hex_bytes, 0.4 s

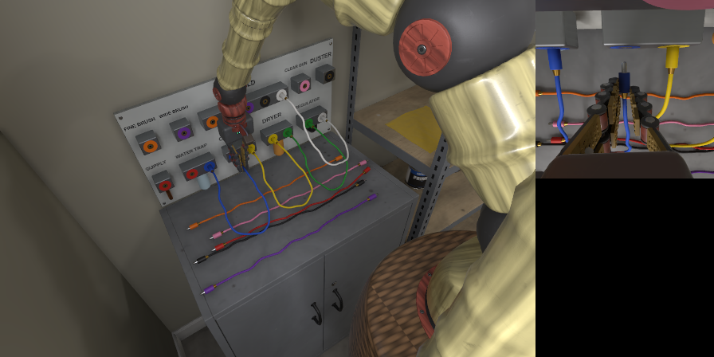R -158 632 756, -8 99 14, 86 0 52, 13. Base. Camera 781, -8 68 73, 99 11 0

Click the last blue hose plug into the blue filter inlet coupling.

7FD8107F4800800800FFF800800800
